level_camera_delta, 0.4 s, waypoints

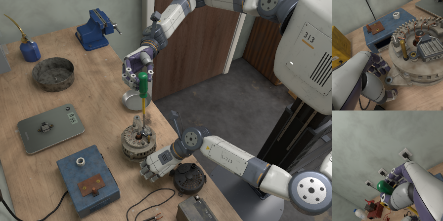R -30 554 574, 35 3 -94, -93 -7 -35, 19, tips 16 33 123, 20 68 126, 4 67 124, -13 65 123, -28 64 109. L 9 862 470, -14 96 24, 86 0 52, 44, tips 15 -17 124, 21 -76 125, 4 -76 125, -12 -76 122, -28 -79 109. Base. Camera 914, 5 77 64, 100 -6 0

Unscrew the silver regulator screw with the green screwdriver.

R497500500501455500486t501525490i500486496m501490497r501495499 L500500500500500500499t500500500m500499500r500500500l500500500 B500500500
